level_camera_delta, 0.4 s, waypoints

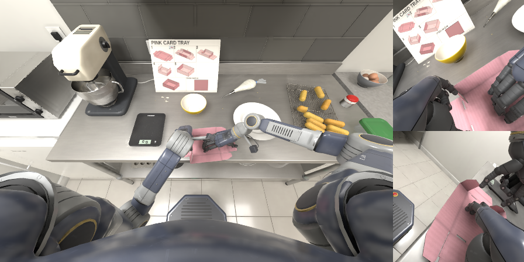R 122 645 290, -2 100 1, -99 -2 -14, 96, tips 15 -37 105, 21 129 107, 4 131 108, -12 131 104, -31 125 83. L -31 579 305, 9 100 2, 11 1 -99, 50, tips 15 -4 125, 15 -94 125, 6 -44 74, -10 -40 65, -21 -39 59. Base. Head 0 58. Camera 641, 0 85 53, 100 0 0

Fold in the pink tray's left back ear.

R504513502499501494500t499506505m497484508r500500500l500500500 L492491498499500500501t500502499i500503501m500500500r500499501l500500500 B500500500
